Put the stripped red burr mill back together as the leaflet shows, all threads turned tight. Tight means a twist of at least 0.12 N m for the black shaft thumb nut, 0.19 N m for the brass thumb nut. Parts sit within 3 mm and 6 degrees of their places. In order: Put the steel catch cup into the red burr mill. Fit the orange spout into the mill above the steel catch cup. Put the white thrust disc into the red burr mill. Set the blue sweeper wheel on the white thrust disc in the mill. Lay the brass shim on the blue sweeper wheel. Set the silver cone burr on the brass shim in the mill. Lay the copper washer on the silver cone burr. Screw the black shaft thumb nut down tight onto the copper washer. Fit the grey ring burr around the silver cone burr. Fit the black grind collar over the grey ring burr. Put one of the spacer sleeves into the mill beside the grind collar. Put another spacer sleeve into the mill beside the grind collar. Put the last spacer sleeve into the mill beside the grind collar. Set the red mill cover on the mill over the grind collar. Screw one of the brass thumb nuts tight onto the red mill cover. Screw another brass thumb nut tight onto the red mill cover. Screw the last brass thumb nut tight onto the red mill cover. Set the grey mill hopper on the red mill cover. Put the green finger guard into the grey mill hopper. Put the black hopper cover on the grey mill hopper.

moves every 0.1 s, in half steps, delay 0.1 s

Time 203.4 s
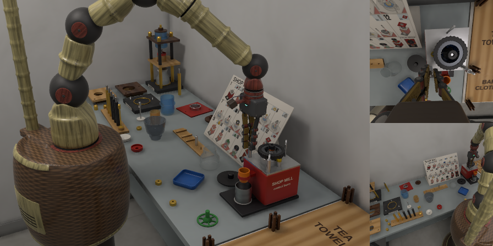C526 R555680579500600500544500410011e470549585

hold
hold
hold
hold
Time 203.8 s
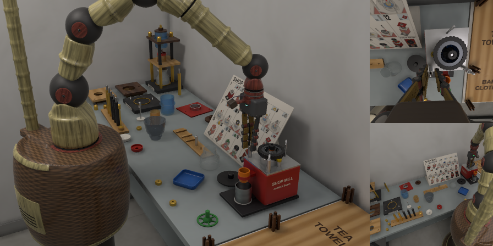C526 R555680579500600500544500410019e470549585

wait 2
R496480501
R495460503499500498507
R492440510
R485432521
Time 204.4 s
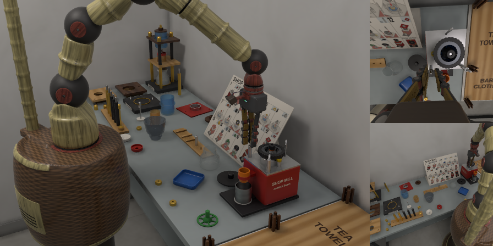C526 R555675580501600500544500410019e468547585

R475436542
R463454565
R454480583
R449498590
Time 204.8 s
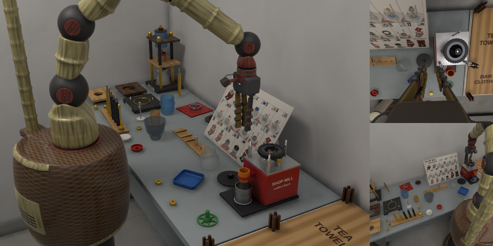C526 R549664590501600500544499410026e460541589

R447516594501500502500
R447526594
R448536592
R449538590
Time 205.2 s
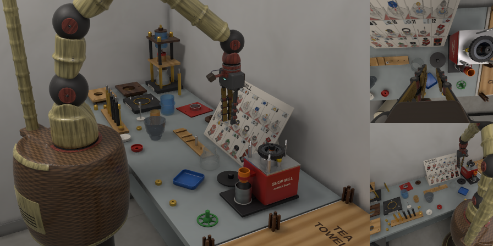C526 R539668610501600499544499410026e454539597

R448542589
R448544589
R450548588
R451550587
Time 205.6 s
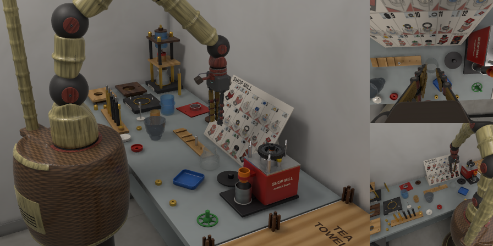C526 R528678630500600499544499410026e452540605

R452552584
R452554584
R454556583
R456556579
